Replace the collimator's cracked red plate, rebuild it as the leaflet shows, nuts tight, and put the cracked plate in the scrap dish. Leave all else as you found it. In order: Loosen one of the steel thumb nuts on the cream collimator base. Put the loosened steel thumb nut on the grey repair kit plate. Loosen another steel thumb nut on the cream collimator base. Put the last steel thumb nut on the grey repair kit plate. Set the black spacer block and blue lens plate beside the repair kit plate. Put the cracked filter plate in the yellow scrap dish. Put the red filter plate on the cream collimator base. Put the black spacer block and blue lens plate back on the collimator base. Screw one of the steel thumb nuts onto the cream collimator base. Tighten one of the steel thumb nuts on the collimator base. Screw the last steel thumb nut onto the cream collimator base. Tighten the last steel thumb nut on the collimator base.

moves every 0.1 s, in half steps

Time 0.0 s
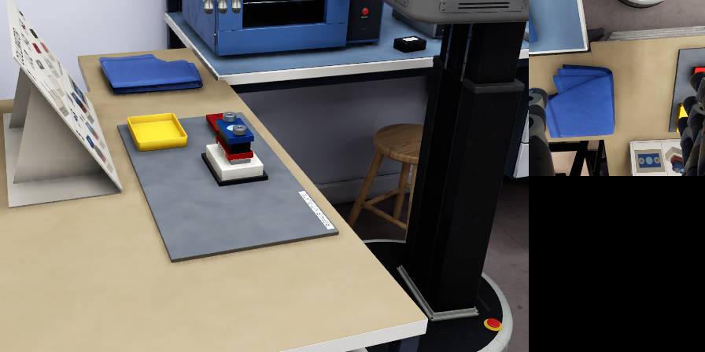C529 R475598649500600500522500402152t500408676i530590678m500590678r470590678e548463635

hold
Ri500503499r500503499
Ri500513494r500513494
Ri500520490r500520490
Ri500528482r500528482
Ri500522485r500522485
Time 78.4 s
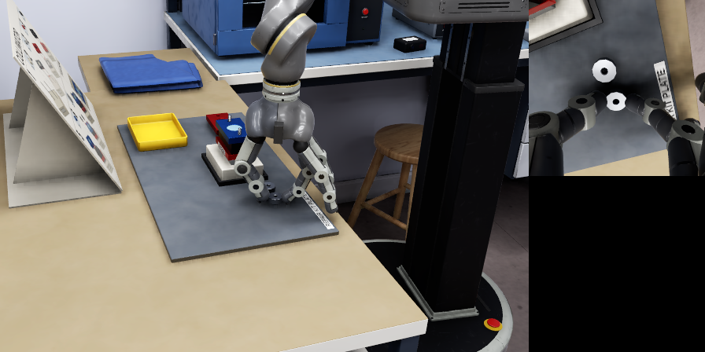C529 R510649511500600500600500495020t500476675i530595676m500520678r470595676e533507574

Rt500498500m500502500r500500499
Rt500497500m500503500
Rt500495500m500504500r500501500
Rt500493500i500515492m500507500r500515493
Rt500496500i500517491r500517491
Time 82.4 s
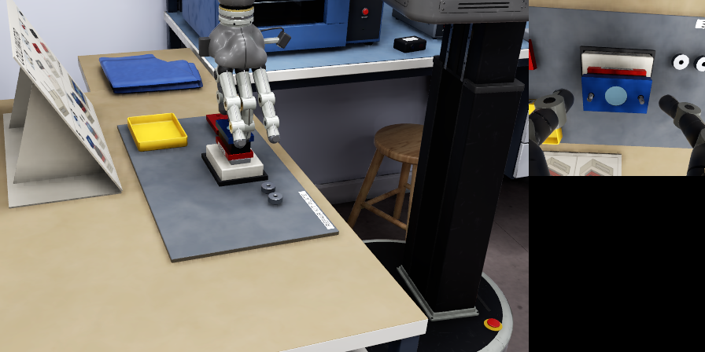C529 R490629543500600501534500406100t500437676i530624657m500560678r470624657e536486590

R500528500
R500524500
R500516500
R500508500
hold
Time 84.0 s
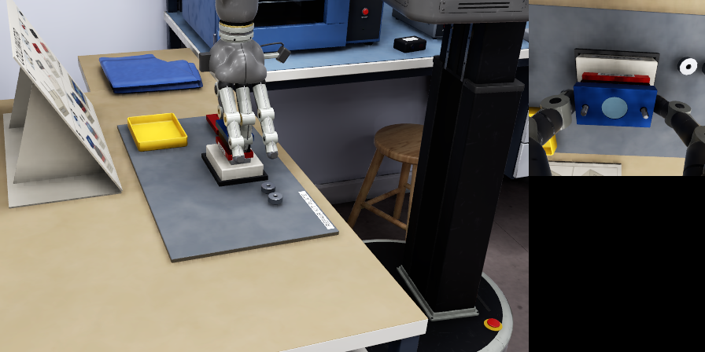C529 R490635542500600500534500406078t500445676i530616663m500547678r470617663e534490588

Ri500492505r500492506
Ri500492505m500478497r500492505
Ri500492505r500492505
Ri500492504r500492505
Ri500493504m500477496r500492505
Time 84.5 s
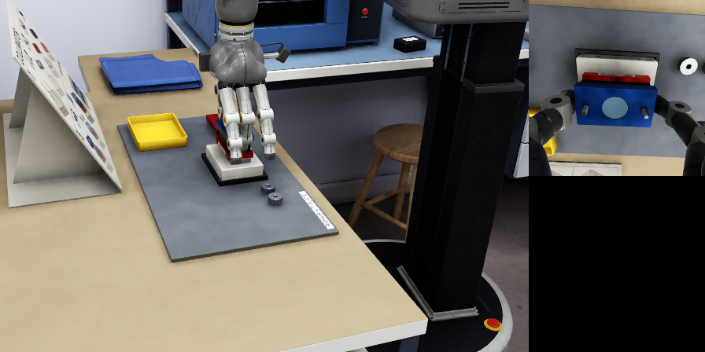C529 R490635542500600500534500406078t500446676i530605671m500547678r470605671e534489588

R500498500i500493504r500493504
R500486500
R500472500i500495503
R500466500i500495503r500498501
R500462500
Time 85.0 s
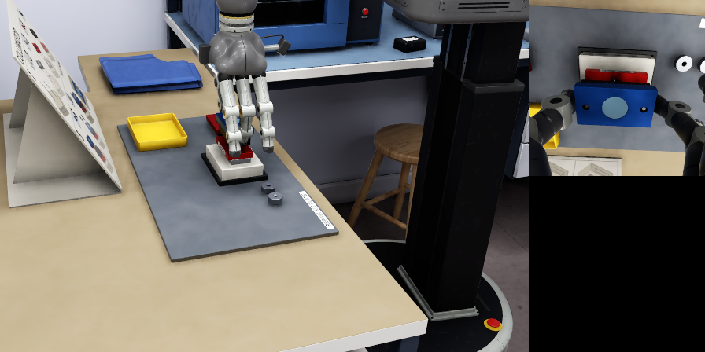C529 R490630542500600500534500406078t500446676i530597675m500547678r470599675e536487589

R500462500
R500464500
R499464493
R496464480
R490472453
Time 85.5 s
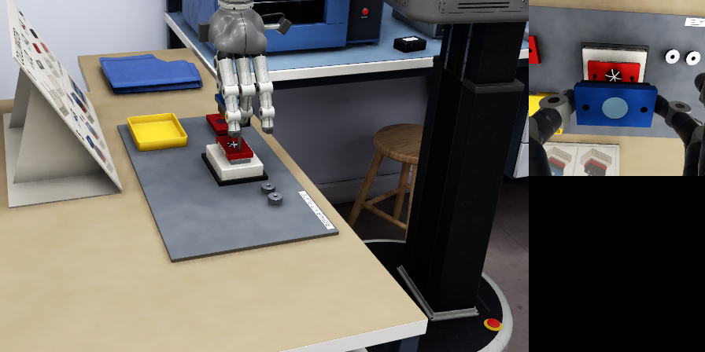C529 R490620540500600500534500406078t500446676i530594677m500547678r470598676e539482592

R483484427
R478492409
R478498400
R479510403
R480526410
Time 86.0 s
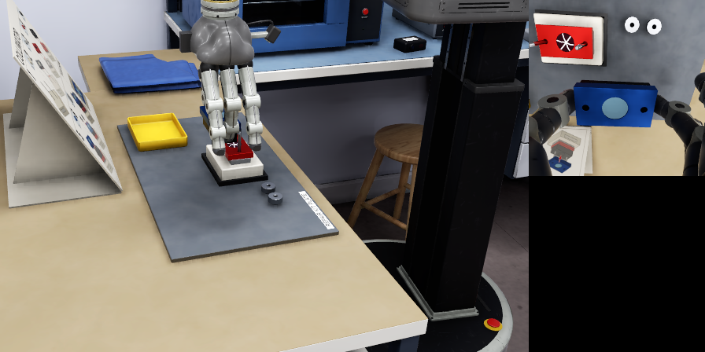C529 R484619516500600501533501406078t500446676i530594677m500547678r470598676e536496579

R485556435
R491582464
R497590487
R498582499e491548482
R499564502
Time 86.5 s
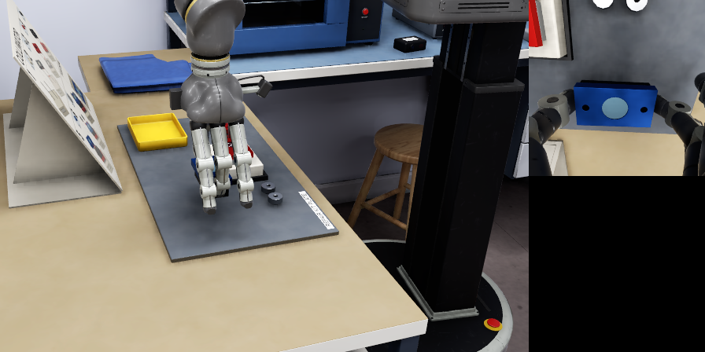C529 R482640506501600501533501406078t500446676i530594677m500547678r470598676e532515570

R501544503
R501528503
R501516503
R500506500
hold
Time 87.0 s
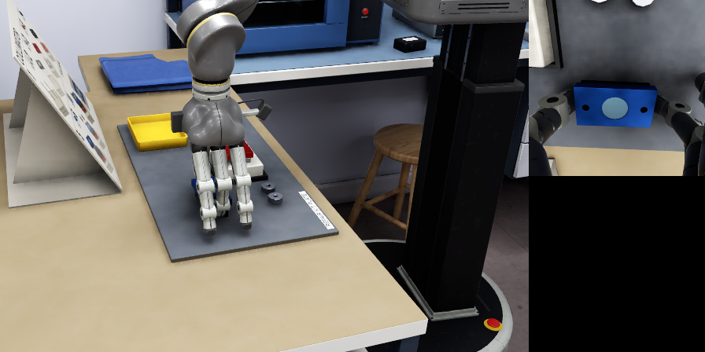C529 R482647506500600500534500406078t500446676i530594677m500547678r470598676e531519569

hold
R499500502
Rt500512499m500483498
Rt500504500m500494500
Rt500499500m500501500
Rt500498500m500502500
Rt500497501m500503500
Rt500496501m500503500
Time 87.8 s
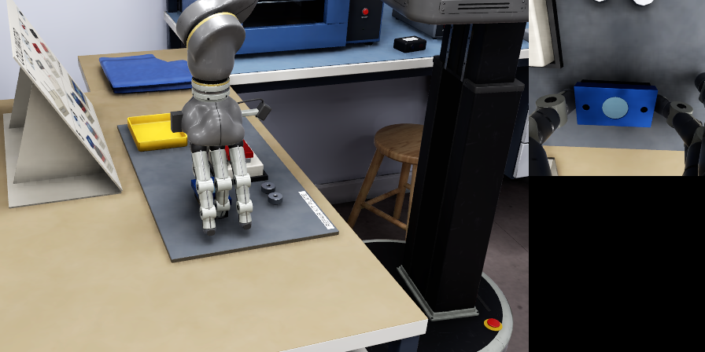C529 R482647506500600500534500406083t500444676i530594677m500550678r470598676e531519569

Rm500503500
Rt500496500i500509496m500506500r500508496
Rt500494499i500517491m500511500r500516491
Rt500494499i500517490r500520487
Rt500496499i500515490r500516488
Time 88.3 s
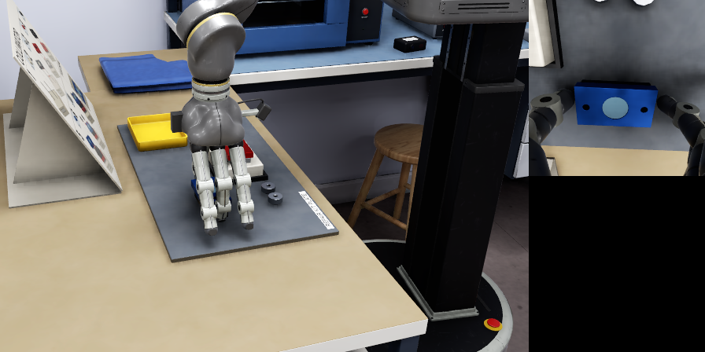C529 R482647506500600500534500406099t500437677i530608670m500560678r470612668e531519569

Rt500499499i500513490r500510492
Ri500512490r500508493
Rt500501499i500509493r500508493
R500498500r500508493
R500486500t500499500r500508493
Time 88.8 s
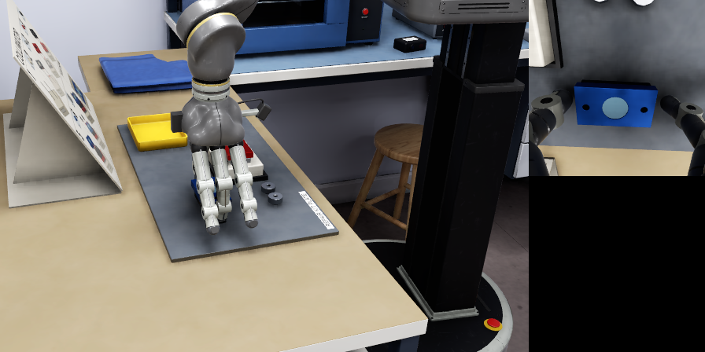C529 R482647506500600500534500406103t500436676i530624657m500562678r470619662e531519569

R500474500r500505496
R502466501500496500500r500502498
R502462501500490500500t500504500m500495500
R500446500500472500500t500512500i500500499m500488500
R499430502500452500500t500512500m500488500
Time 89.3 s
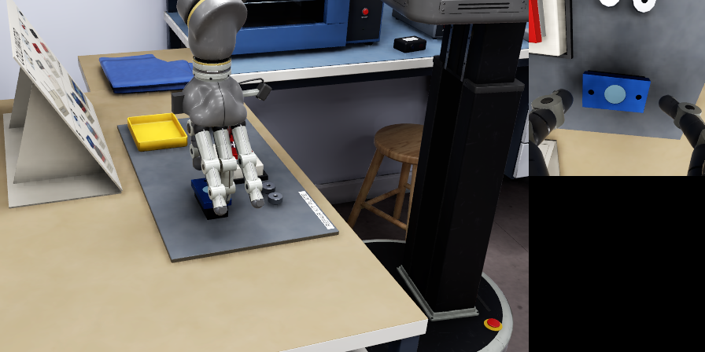C529 R482637506500600500544500410096t500439676i530624658m500558678r470624657e532512571

R502420514500434500500m500488500
R507420530501422498500t500506500m500488500
R510442556501416498500t500504500m500495500
R516468581501416498500t500507500m500495500
R521488597501420498500t500501500
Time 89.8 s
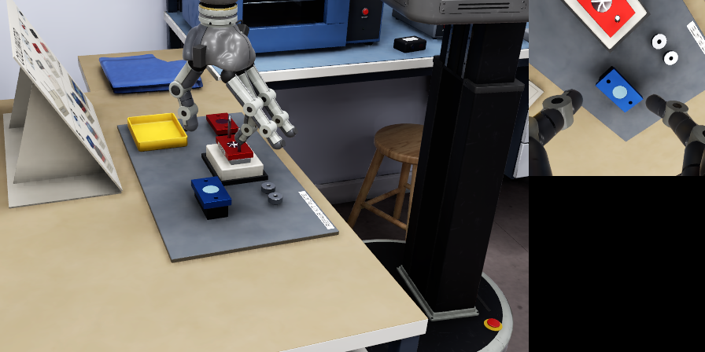C529 R485620518500600500593500463072t500449676i530619662m500544678r470624657e531495586

R524496601500424500500t500505500i500503497m500490499r500497503
R522502596502434501500t500505500i500505495m500498500r500500499
R517506582503446499500
R512512557501452498500t500502500m500499500r500501499
R506514534501460498500t500502500i500505496m500502500r500505496e493496519
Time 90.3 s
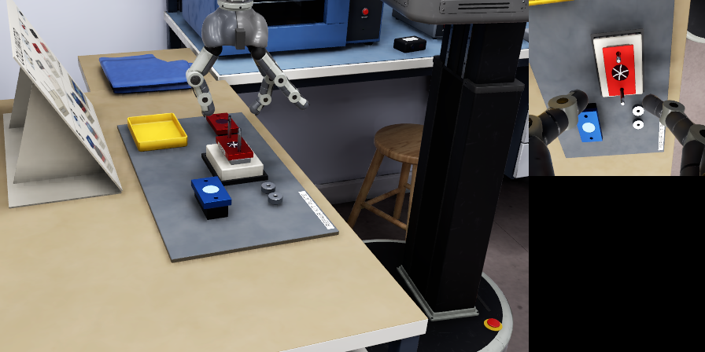C529 R490621541499600499597501523062t500454676i530619662m500540678r470621661e529485603

R504510515501476498500r500505496
Ri500505496r500503497
Ri500504496
Rt500501500
R500502500r500503497
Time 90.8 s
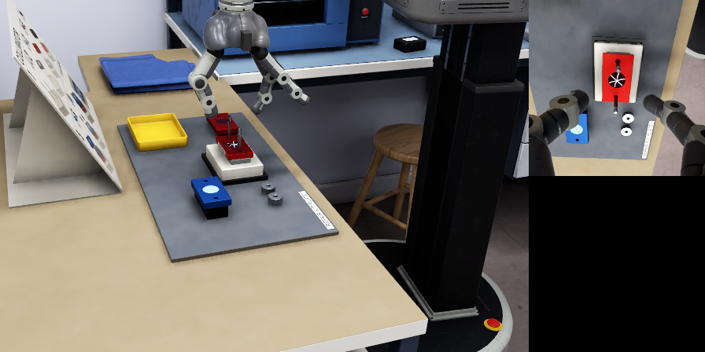C529 R490622543500600500594500534063t500455676i530624658m500541678r470622659e529485603

R501512498i500501499
R503526499
R500536500
R500540500
R500540500
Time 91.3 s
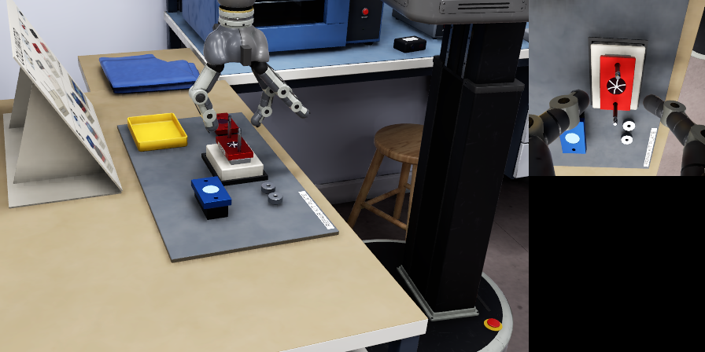C529 R490630543500600500594500533062t500456676i530625657m500541678r470623659e526489601

R499540502
R499536502
R500530500
R501522498
R502518501
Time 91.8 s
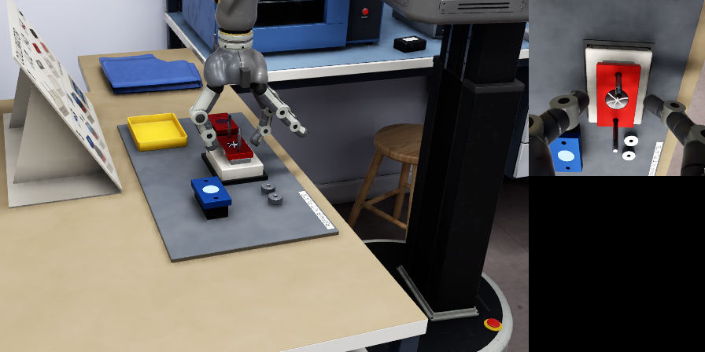C529 R490639543500600500594500533062t500456676i530625657m500541678r470623659e523494598

hold
R500502500
hold
Rt500504500m500496500r500502498
Rt500512500m500488500
Rt500512500
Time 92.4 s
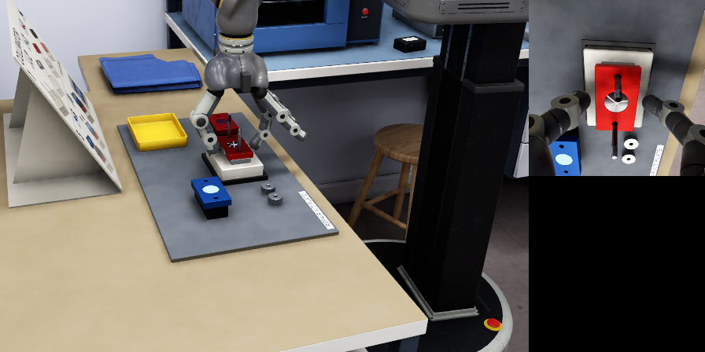C529 R490640543500600500594500533056t500459676i530625657m500538678r470622659e523495598

Rt500508500m500494500
Rt500503499i500498502m500496499r500502498
Rt500506498i500493506m500489497r500499501
Rt500511497m500482495r500495504
Ri500492506r500492506
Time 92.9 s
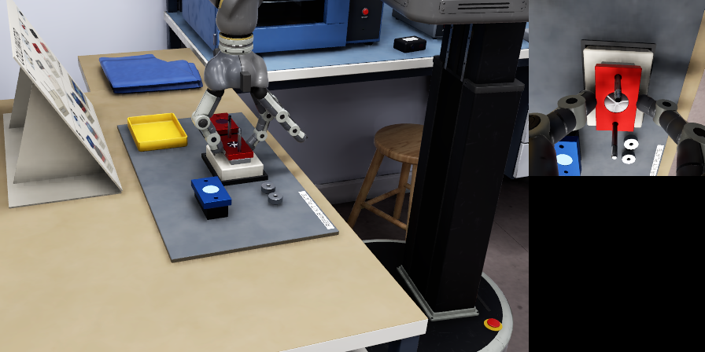C529 R490640543500600500594500533043t500465676i530620661m500532678r470620662e523495598

Rt500512497i500492506m500482495r500491507
Ri500492506r500492506
Ri500492505r500492505
Ri500492505r500496503
Ri500492505r500498501
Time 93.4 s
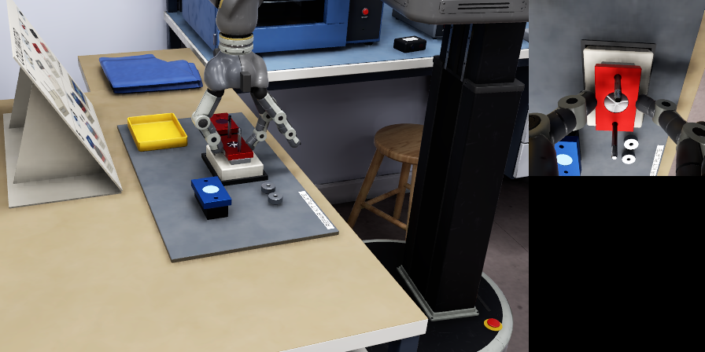C529 R490640543500600500594500533042t500465676i530608669m500531677r470607670e523495598

R500496500i500492505r500496502
R500486500i500492505r500499500
R500474500i500493504
R500468500
R502466501
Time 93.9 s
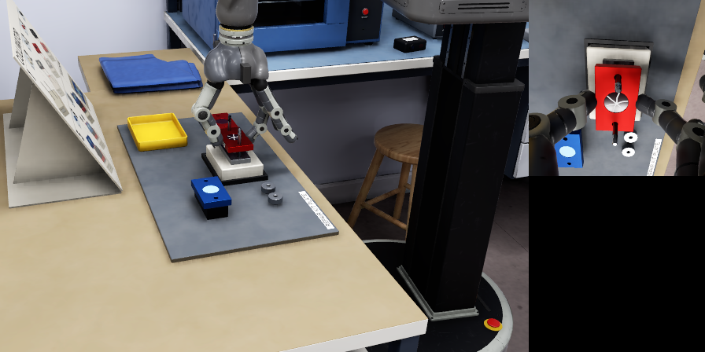C529 R490636543500600500594500533042t500465676i530598675m500531677r470601674e524492599

R500464500
R499464502
R499466502
R499468502500502500500
R496470504500514500500
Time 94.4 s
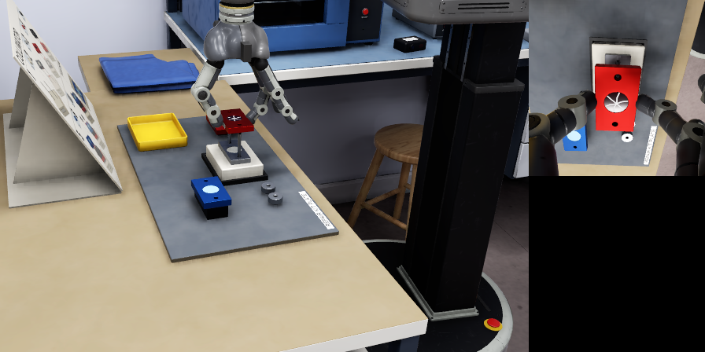C529 R490626543500600500594500533042t500465676i530597676m500531677r470601674e527487603

R488474510500526500500
R474482521501532498500
R461488530501534498500
R453494537500536500500
R451496541500534500500
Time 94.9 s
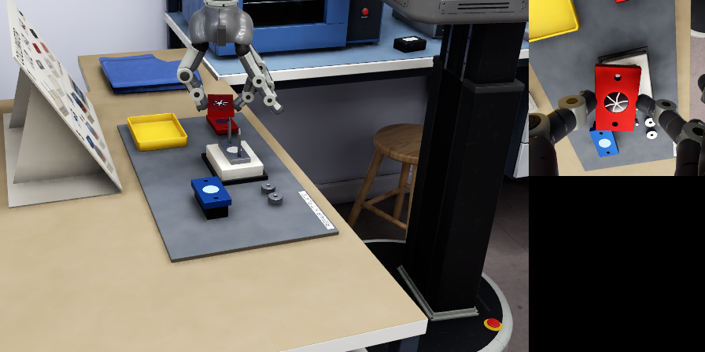C529 R482622549500600500600500503042t500465676i530597676m500531677r470601674e527485606

R454498540500534500500
R455500538502536501500
R454500535502534501500
R455500536500534500500
R455498536499536502500
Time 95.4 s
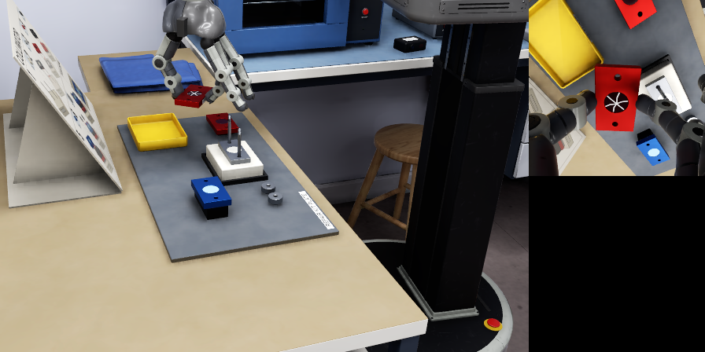C529 R470622560500600500595500470042t500465676i530597676m500531677r470601674e524487609

R455500538500536500500
R455500536500534500500e490508502
R455500538500534500500
R456500534499534502500
R459506533501536503500
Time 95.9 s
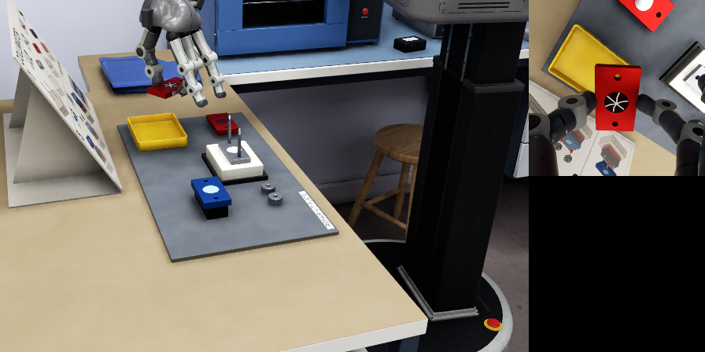C529 R457622570500600500580500440042t500465676i530597676m500531677r470601674e521489611

R465512530502536501500
R471520522500534500500
R478528518500534500500
R485536513500536500500
R492544507499536502500
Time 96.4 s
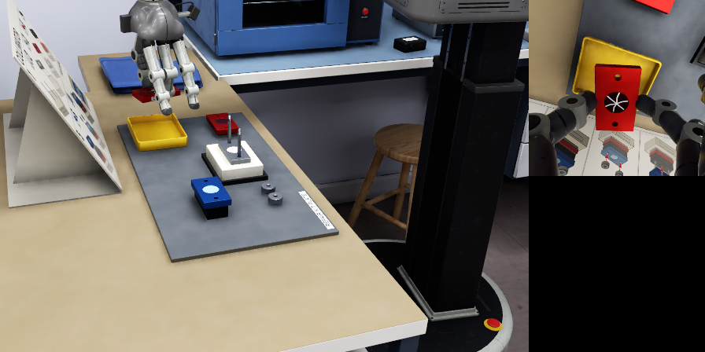C529 R450629576500600500554500416042t500465676i530597676m500531677r470601674e517495610

R496550503499534502500
R499544502500528500500
R500532500500520500500
R501516503
R500504500499502502500
